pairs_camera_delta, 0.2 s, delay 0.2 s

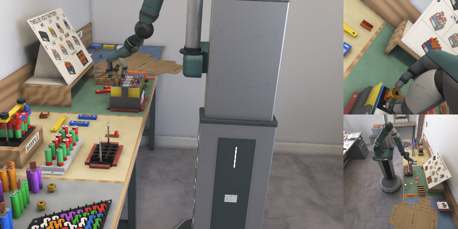R -229 -151 1633, -3 92 38, -97 -12 21, 14, tips 15 26 124, 16 65 126, 6 45 70. Base. Camera 1431, 4 -93 -37

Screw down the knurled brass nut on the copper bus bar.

position x=+0 y=+0 z=+0 grip=-13 thumb thumb_x=-12 thumb_y=+10 thumb_z=+0 index index_x=+12 index_y=-10 index_z=-1 middle middle_x=+0 middle_y=+0 middle_z=-1 | base forward=+0 left=+0 turn_left=+0.0
